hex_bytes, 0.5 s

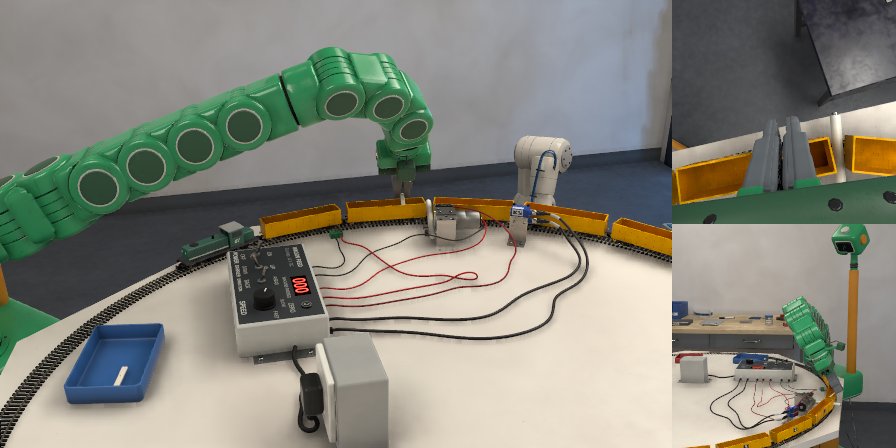R 109 539 1342, 1 86 50, 100 -4 5, 7. Camera 599, -1 41 91, 100 3 0

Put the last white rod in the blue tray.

90779A69C8047ED801FFC
